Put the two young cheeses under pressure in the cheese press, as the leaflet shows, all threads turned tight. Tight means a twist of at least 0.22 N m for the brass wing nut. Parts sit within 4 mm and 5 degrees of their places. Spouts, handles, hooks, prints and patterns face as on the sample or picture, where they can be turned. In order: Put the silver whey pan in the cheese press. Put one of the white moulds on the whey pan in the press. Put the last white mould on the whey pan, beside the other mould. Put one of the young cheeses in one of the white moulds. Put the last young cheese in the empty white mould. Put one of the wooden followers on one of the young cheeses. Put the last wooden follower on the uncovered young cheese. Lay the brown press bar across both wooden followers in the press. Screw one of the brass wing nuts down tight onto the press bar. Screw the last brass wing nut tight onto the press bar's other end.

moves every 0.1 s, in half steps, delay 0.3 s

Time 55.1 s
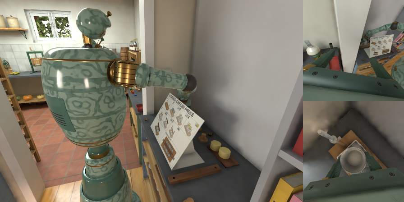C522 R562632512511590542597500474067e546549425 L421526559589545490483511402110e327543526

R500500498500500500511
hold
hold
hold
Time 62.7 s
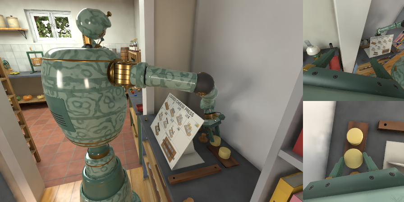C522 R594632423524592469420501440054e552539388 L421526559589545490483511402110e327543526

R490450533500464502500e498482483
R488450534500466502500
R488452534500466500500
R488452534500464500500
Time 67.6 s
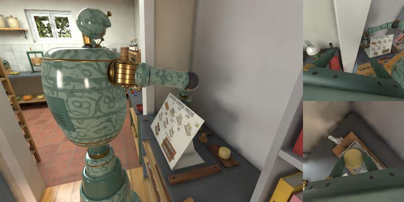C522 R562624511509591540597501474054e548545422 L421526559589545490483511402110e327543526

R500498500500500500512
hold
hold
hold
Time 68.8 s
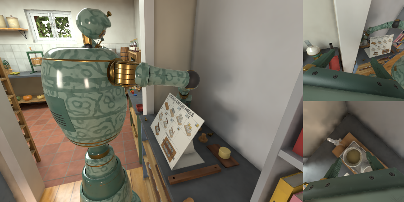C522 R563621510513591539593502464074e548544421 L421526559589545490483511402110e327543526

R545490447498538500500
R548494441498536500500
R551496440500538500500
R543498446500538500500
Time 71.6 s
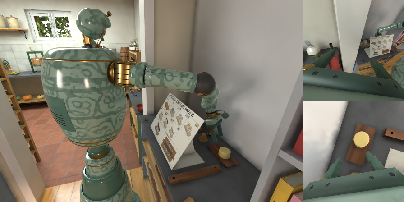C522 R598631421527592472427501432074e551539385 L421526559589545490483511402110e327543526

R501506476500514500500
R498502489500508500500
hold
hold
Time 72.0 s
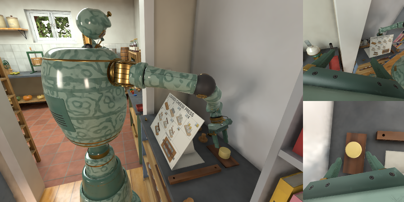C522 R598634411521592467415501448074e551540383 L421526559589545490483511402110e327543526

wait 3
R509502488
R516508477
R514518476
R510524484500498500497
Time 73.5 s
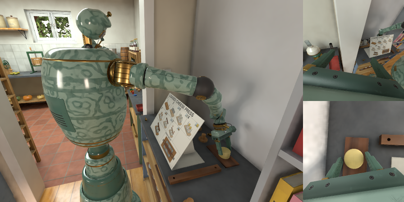C522 R601641406520592466414500449068e551543385 L421526559589545490483511402110e327543526

R500498500500500500497
hold
R500500500500500500497
hold
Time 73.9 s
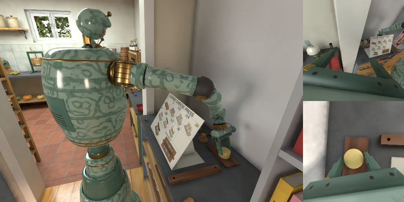C522 R601641405520592466414500449062e551543385 L421526559589545490483511402110e327543526

R500500500500500500497
hold
R500492500500500500497
R498478500
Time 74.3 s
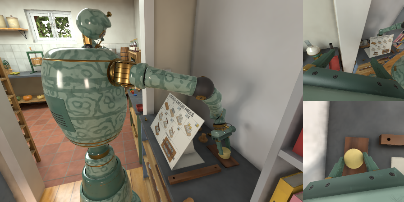C522 R601641406520592466414500449056e551543385 L421526559589545490483511402110e327543526

R494466509
R486456527
R480450543500496500500
R478452552500488500500
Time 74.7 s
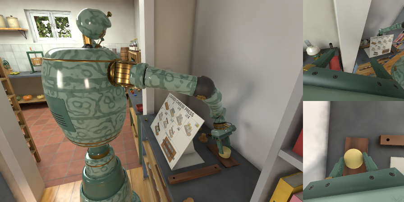C522 R601639406520592466414500449054e551542384 L421526559589545490483511402110e327543526

R480456551500480500500
R484464542500472502500
R488470536500466502500
R488470536500464500500
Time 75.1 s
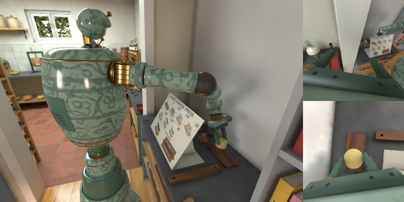C522 R597629414522592467416500445054e551538382 L421526559589545490483511402110e327543526

R485470538500464500500
R486472536500464502500
R488470536502464502500
R487470538502464500500
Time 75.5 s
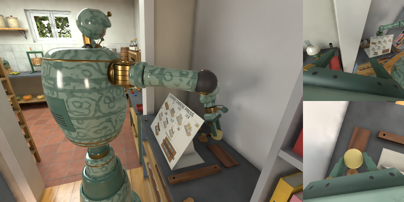C522 R594621423529592473432500427054e551536380 L421526559589545490483511402110e327543526

R486472536500464500500
R485470538500464500500
R485470538500464502500
R485470538500464502500
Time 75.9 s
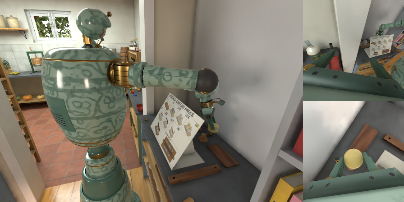C522 R591615431535592483455500411054e550535378 L421526559589545490483511402110e327543526

R485470538500466500500e500490500
R483470537502466500500e500490500
R483470537502464500500e500492500
R483472537500464500500e500496500
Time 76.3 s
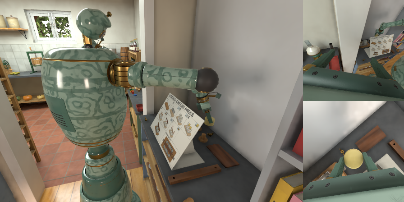C522 R588608440538592493482500402054e550533377 L421526559589545490483511402110e327543526

R485474540500464502500e502492502
R483480539500464502500
R482484541500464500500
R480488543502466500500
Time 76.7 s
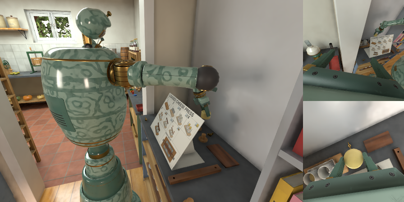C522 R584602448539592504510500400054e550532377 L421526559589545490483511402110e327543526

R480492545502466500500
R480496545500464500500
R477498546500464500500
R478498544502464502500
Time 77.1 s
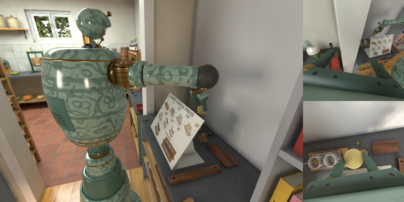C522 R580598457536592514536500407054e551531379 L421526559589545490483511402110e327543526

R478498544502464502500
R480498545500464500500
R480500545500464500500
R478500544500464500500
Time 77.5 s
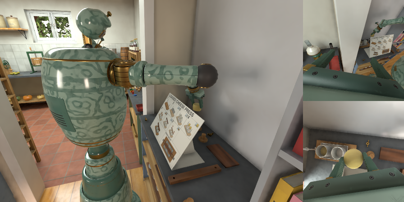C522 R575598468531592524561500421054e552531384 L421526559589545490483511402110e327543526

R479504540502464500500
R480510532502464500500
R486518524500466500500
R488526518500464500500e501506515
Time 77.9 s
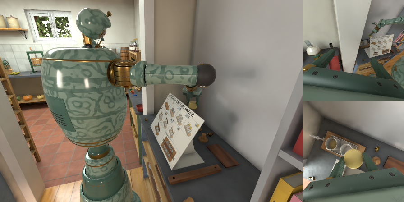C522 R571598478523592531581500441054e552531390 L421526559589545490483511402110e327543526

R491538512502468500500e501510515
R495552503500480500500
R498556500500490500500
R500546498
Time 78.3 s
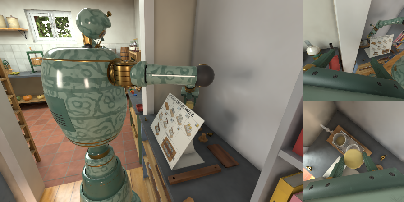C522 R567602484514592536594500465054e553533394 L421526559589545490483511402110e327543526

R498528498
R498510500
hold
hold
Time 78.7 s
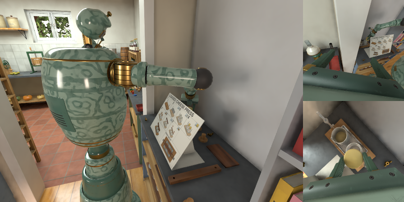C522 R567614485510592538597500475054e553537396 L421526559589545490483511402110e327543526

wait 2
R504498511
R507500522502500500500
R507504522
R506508518502500500500
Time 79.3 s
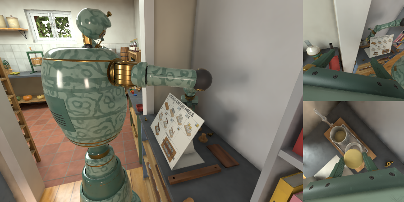C522 R566615485510592538597500474054e553538397 L421526559589545490483511402110e327543526

R504512509
R500518502
R500522500
R500524498
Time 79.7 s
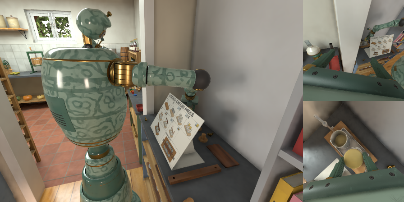C522 R568616489510592539597501474054e552539401 L421526559589545490483511402110e327543526

R498522498
R500518500
R500510500
hold
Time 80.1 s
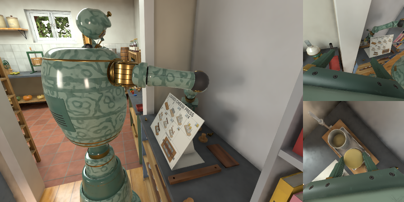C522 R568621490510592539597501474054e552541403 L421526559589545490483511402110e327543526

R498498498
hold
R500498500500500500512
hold
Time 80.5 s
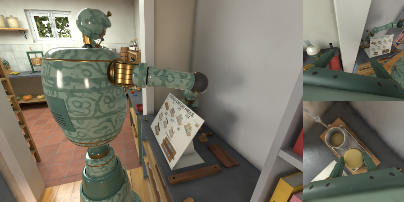C522 R568624490510592539597501474054e552543403 L421526559589545490483511402110e327543526

hold
hold
R500498498500500500497
R507486495
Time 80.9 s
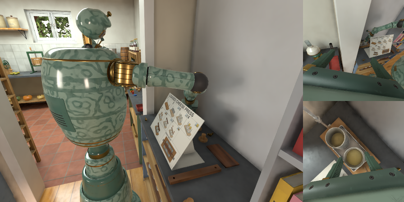C522 R568624490510592539597501474066e552543403 L421526559589545490483511402110e327543526

R518474492
R539466482500500500497
R557464474500504500500
R550472477498518500497e502482490
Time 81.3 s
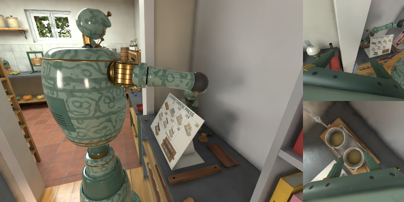C522 R569623490510592539597501474063e552542403 L421526559589545490483511402110e327543526

R533482483496532501500e502482500
R520488484496536501497e502486502
R517492481496536501500
R515492479496538501497
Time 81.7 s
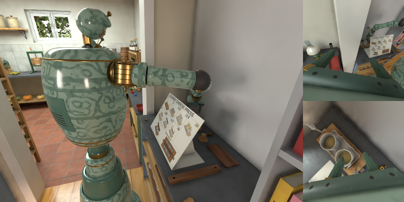C522 R579616485512592538595501469057e552539399 L421526559589545490483511402110e327543526

R515492479496538501500
R511492478498536502500
R510494476498536502500
R508494473496538501500
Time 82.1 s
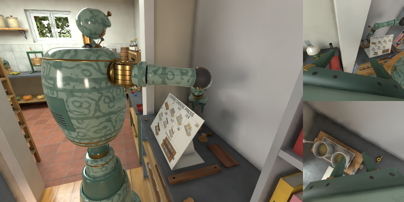C522 R583614481520593530582501443051e553536399 L421526559589545490483511402110e327543526

R507494471495536503500
R503496470497536503500
R501498467497538503500
R502496466497536503500
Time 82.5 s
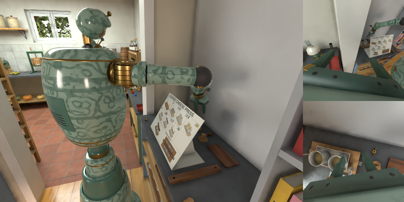C522 R586613476526594521563500422051e553535399 L421526559589545490483511402110e327543526

R500496463499536504500
R498498465499536504500
R495500466497536503500
R495502468497538503500
